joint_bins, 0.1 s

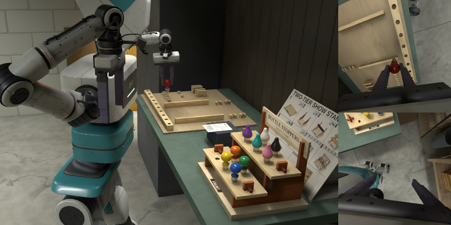R joints 28 121 28 121 150 -115 45, 179 -320 372, 0 0 -100, 0 -100 0, 128. L joints 78 127 -69 117 88 -95 -83, 178 620 162, 1 23 -97, -96 -27 -7, 36. Torso joints 385. Base. Camera 504 -1326 786, -15 92 -37, 99 17 2

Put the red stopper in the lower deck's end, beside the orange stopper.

128 128 128 128 128 128 128 255 129 120 132 135 130 126 138 0 128 128 128 128
